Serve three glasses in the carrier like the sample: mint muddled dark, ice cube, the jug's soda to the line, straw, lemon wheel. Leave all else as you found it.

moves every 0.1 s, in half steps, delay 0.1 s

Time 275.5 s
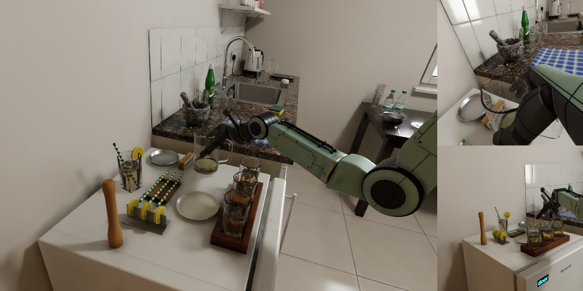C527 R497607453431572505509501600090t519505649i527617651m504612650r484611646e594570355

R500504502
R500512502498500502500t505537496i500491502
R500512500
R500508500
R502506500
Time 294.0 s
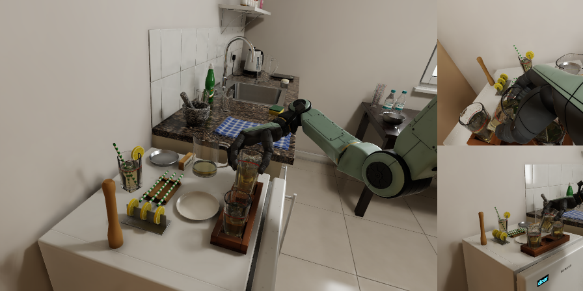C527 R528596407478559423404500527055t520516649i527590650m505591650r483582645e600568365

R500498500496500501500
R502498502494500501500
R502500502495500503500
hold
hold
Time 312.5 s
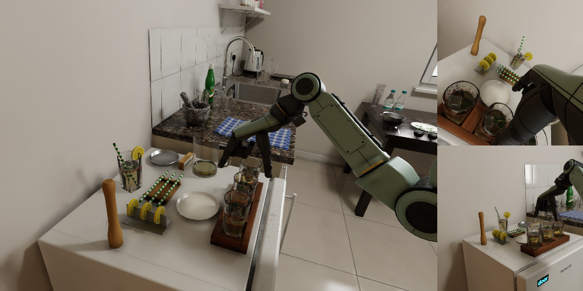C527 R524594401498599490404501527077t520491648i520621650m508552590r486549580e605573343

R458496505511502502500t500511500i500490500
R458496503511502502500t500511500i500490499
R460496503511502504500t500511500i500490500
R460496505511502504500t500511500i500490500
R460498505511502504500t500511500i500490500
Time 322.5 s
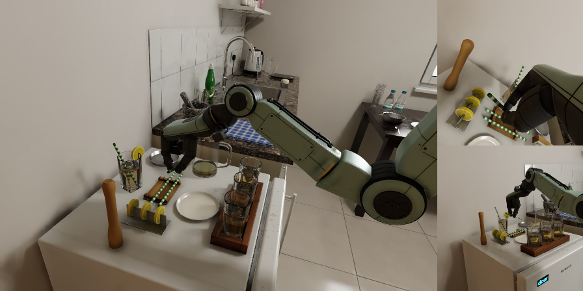C527 R479592395484599501406484531000t519543648i523564650m508554577r486551569e588570349

R562444456461494498500
R562448456459492499500
R563452453457492499500
R565456453457492499500
R567460452457492501500
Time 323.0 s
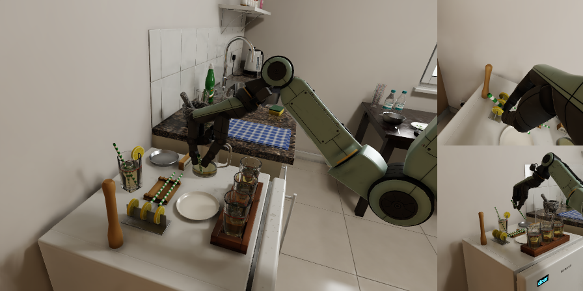C527 R496577380484592465404494528000t519543648i523564650m508554577r486552568e593571350

R569468450455492500500
R570476448455492500500
R562484454459494501500
R549492463467494499500
R528496478479496498500
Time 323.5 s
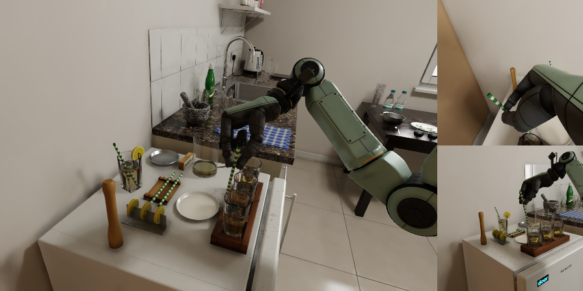C527 R514569366485572432403502523000t518543648i523564650m508554577r486552568e602572346

R509500494
R500502500t501505499i500496499
Rt501503499i500498499m500500501r500499501
Ri500497499m500500503r500499503
R498510502498502492500m500499504r500498504
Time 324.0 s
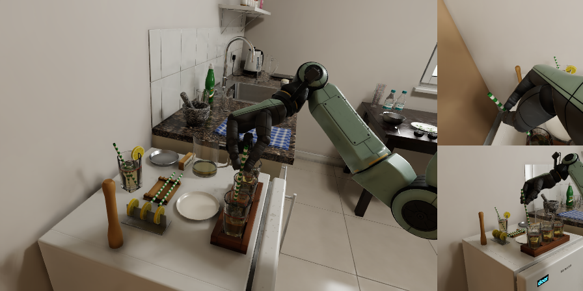C527 R517569364487568428402504521000t518543648i522565650m508554577r486551568e604572344

R495524507499504484500m500499504
R494536511499504486500
R497544515501502494500
R503544514
R505542513
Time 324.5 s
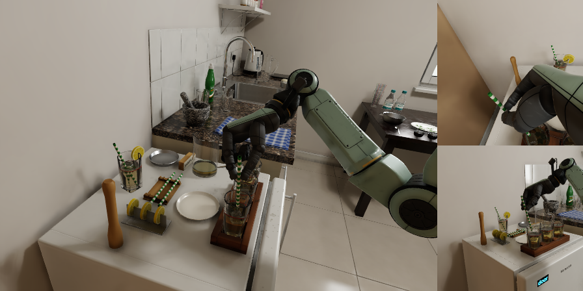C527 R516577366491568428404512523000t519542648i522565650m508553581r486550572e603572345

R503538512t501504499i501496498r500500501
R503536512t501505499i501495498m500500499r500501500
R503534512r500501499
R502534510t501503499i500497499
R502534510r500499500
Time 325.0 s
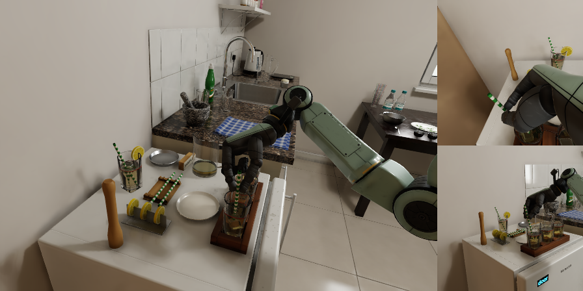C527 R517588370491568428404512523000t519543648i522564650m508553581r486550572e605573344

R502534510m500500501r500499501
R503532512
R502532510
R502522508
hold
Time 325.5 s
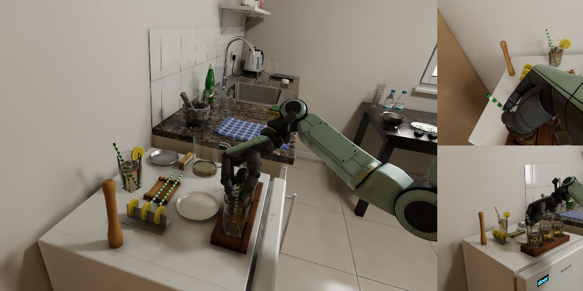C527 R518597372491568428404512523000t519542648i522564650m508553581r486550572e605573343

R500500500
hold
hold
hold
hold
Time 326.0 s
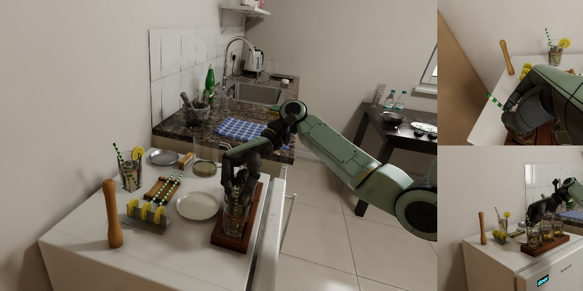C527 R518597372491569428404512524000t519542648i522564650m508553581r486550572e605573343

hold
hold
hold
hold
Rt500502500i500499500
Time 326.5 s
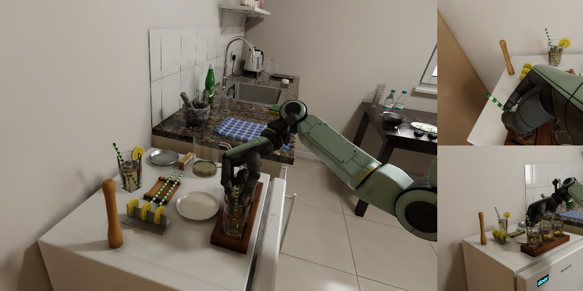C527 R518597372491569428404512524000t519542648i522564650m508553581r486550572e605573343

Rt499500500i500499500
Rt500499500i500501500
hold
Rt501499500i500501500
Rt501498500i500502500
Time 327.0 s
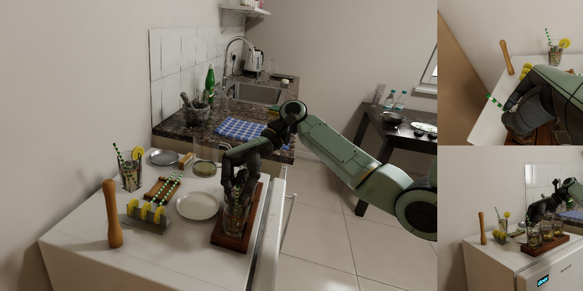C527 R518597372491569428404512524000t518541648i522566650m508553582r486550572e605573343

Rt500496500i499504500
Rt500497500m500500501r500500501
Ri499506500m500500503r500499504
Rt501500500m500501504r500499505
Rt501501500m499501504r500499505
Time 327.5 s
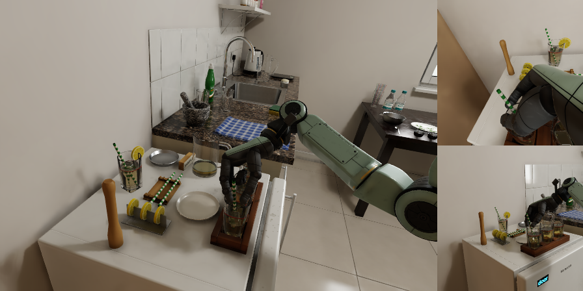C527 R518597372491569428404512524005t518538648i521571650m508553583r486549575e605573343

Ri500502500m499500503r500500504
Rm500500503
Rm500500502
R502490510m500500502
R504470526
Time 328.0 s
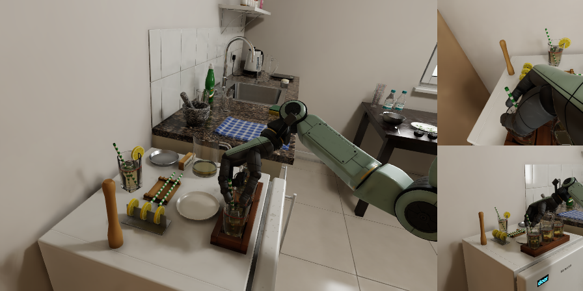C527 R518597372491569428404512524006t519538648i521574650m508553588r486549579e605573343

R503454534502500500500m500499501
R503446534506498501500
R504438528515498503500
R503428516525496503500
R499424506533494503500
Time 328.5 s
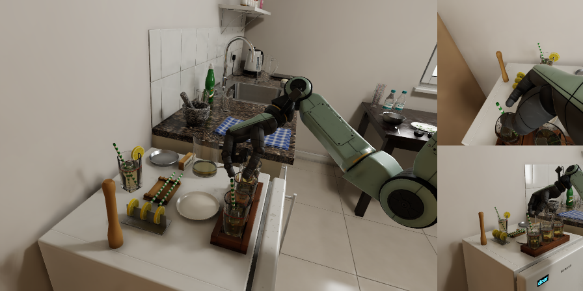C527 R519583381490575434403509524005t519538648i521574650m508552589r486549579e601572349

R493428504536492504500
R468452505533494503500
R436492506528500498500
R411522505523504495500
R403538505521504495500
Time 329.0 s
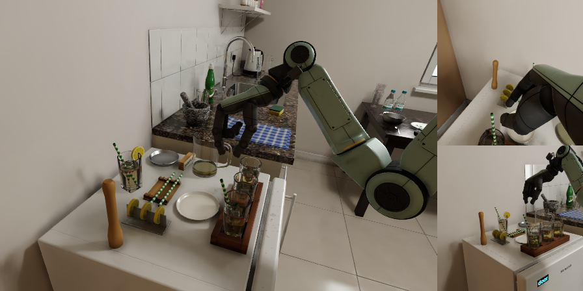C527 R509572384492591460402501522005t519538648i521574650m508552589r486549579e595570354

R401546505520506496500
R405550504520506496500
R407554504520506498500
R407556504520506498500
R409560504520506498500
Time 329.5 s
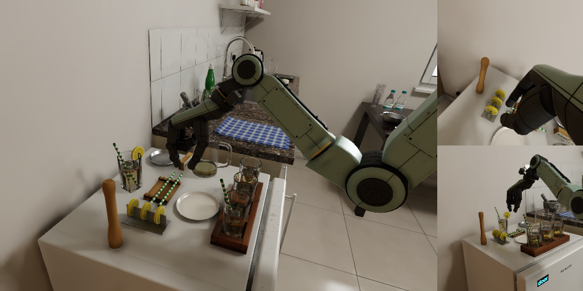C527 R483586386496597477404502526005t519538648i521574650m508552589r486549580e583568355

R409562504520506498500
R411564503518506498500
R413566503518506498500
R423562505518506498500
R437550503514504499500
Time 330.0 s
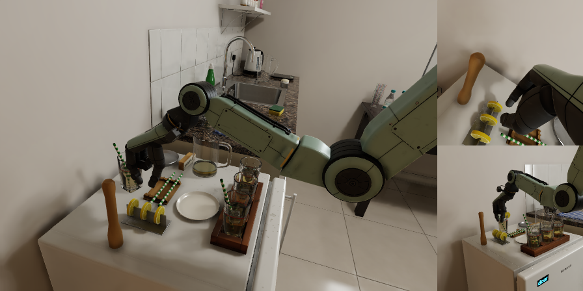C527 R458602387500600494405502531005t519539648i521574650m508552589r486549580e568562354

R459534501508504500500
R484516500504502501500
hold
hold
hold
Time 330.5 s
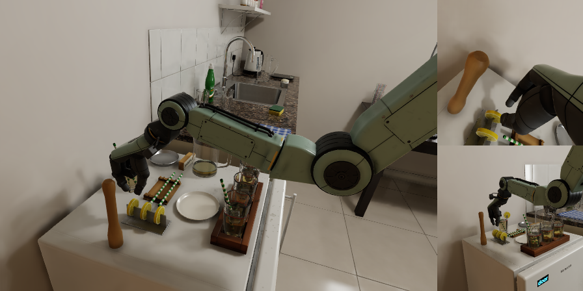C527 R451608388500600500406500533005t519538648i521574650m508552589r486549580e561559354

hold
R499518496500502500500
R500534492
R502536491
R499528496
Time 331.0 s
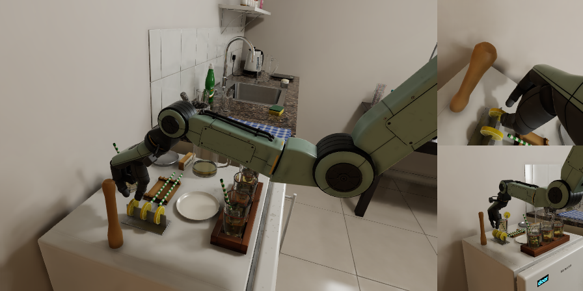C527 R451613387500600500406500534005t519538648i521574650m508552589r486549580e562559353

R500528500
R500524500
R500516500
hold
hold
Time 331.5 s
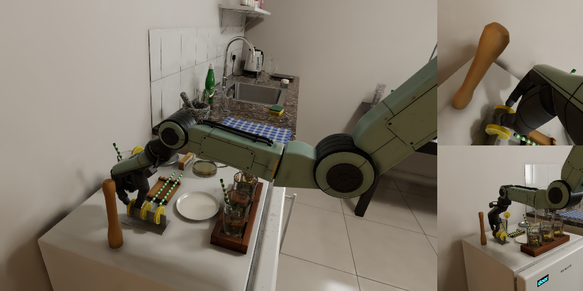C527 R451618387500600500406500534005t519538648i521573650m508552589r486549580e562560353

Rt500504499i500497499m500500499r500500499
Rt501508498i501493498m500500496r500500496
hold
Rt501504499i501496499m500500496r500500496
Rt500500501i500501500m500500496r500500497
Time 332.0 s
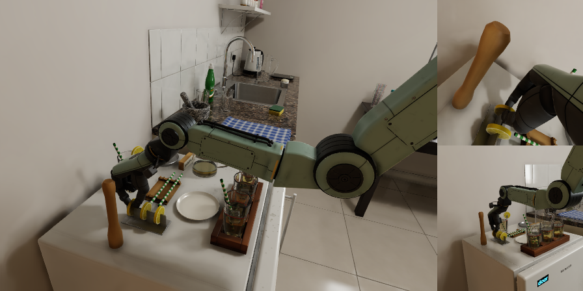C527 R451619387500600500406500534000t520544647i522568648m508552586r486549576e562560353

Rm500500496r500500497
Rm500500496r500501497
Ri500499500m500500496r500501497
Rt500500499m500501497
Rr500501498
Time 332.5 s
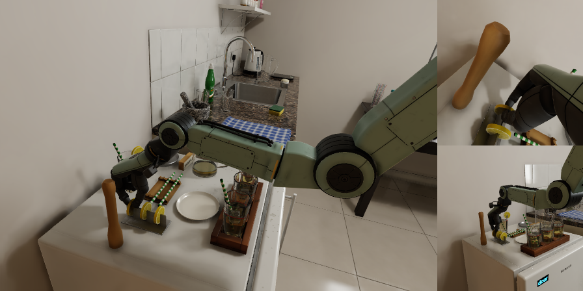C527 R451618387500600500406500534000t520544648i522569648m508553580r486550571e562560353

Rt500501499
R500498500t500501500
R500482500
R500466500
R504458501500502500500
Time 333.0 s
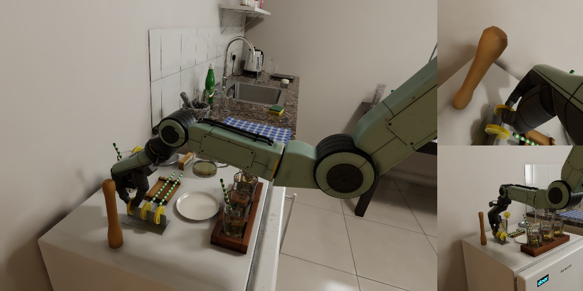C527 R451616387500600500406500534000t520544647i522569649m508553579r486550570e562560353

R513458501500506500500t500499501i499501501m500500501r500500501
R538458506500516500500m500499502r500499502
R566460510500526498500m500499503
R585460512500532498500t500501500i500498500r500499502
R591458513500534500500t500502500
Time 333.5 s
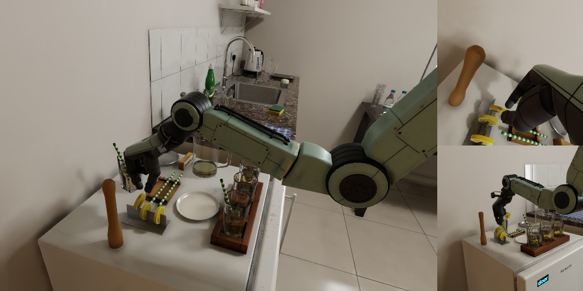C527 R461604388500600500412500547000t520543648i521570650m508552581r486550572e569563351

R591458513500536500500i500499501m500500508r500499508
R592460510500538498500t499503501i500497501
R592464507499538496500
R560478503499524496500t500503500i501494500
R523492501t500501499i500497499
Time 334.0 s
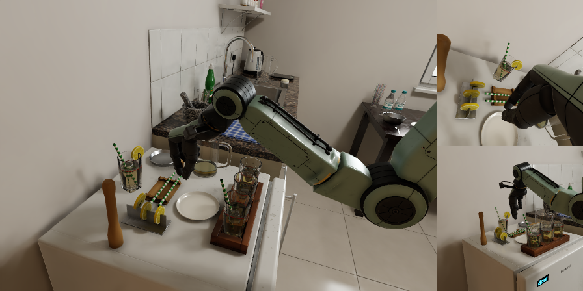C527 R486594391499600500432500574000t519546649i522566651m508552589r486548580e584569346

Rt501506498i501493498m500500499r500500498
Rt501507498i501492497m500500496r500500496
R496502501498498502500r500500497
R481510506488488513500t501504499i500501500m500500499r500500499
R466522514478478521500t500497499i499509501m500500502r500500502
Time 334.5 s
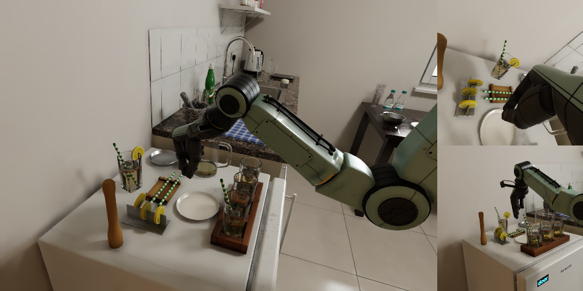C527 R486594391498600498432500573000t519546649i523560650m508552586r486549576e586570346

R457528518473474524500t500493500i498513502m500500504r500500503
R451528521471472527500t500493500i498513502r500500503
R451528521471472529500i498514501
R453528519474472530500t500498500
R455526518473474528500
